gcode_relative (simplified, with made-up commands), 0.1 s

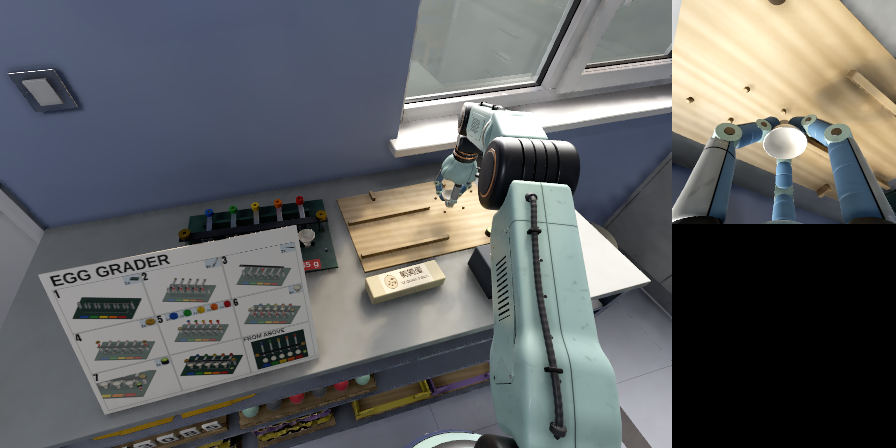R 612 -299 62, 0 0 -100, -7 100 0, 13, tips 0 -14 146, 12 8 145, -12 7 145. Base. Head -15 48. Camera 45 190 704, 65 -17 -74, -26 -97 0

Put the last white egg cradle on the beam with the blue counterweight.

G91 G1 X-0.7 Y16.1 Z16.6 A0.0 B0.2 C1.2 S0.4
